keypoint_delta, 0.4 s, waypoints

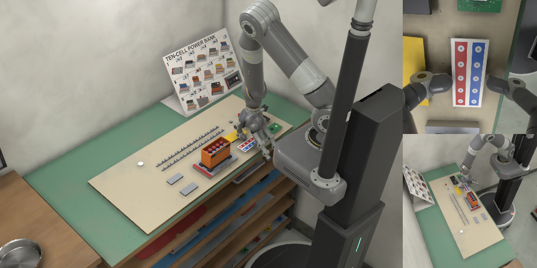R 204 1253 1470, 0 100 0, 71 0 -71, 44, tips 0 -35 157, 30 124 157, 0 32 160, -30 125 157. Base. Camera 1278, 0 63 77, 100 0 0

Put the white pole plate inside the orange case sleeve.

R500503500502499498496499504t500503501i500500500m500496500 B500500500
